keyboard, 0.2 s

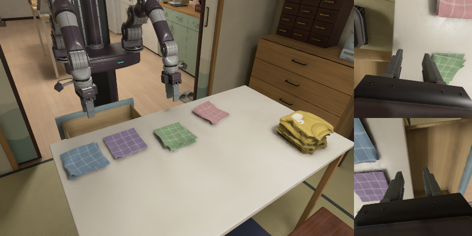R -346 547 844, -1 100 1, -62 -1 79, 42. L 1 552 1003, 9 99 -14, 56 -16 -81, 44. Base. Camera 1420, 2 56 83, 100 -4 0

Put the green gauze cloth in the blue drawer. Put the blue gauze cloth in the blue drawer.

R> a1 s1 L> a1 s1 B 41 -35 -0.1
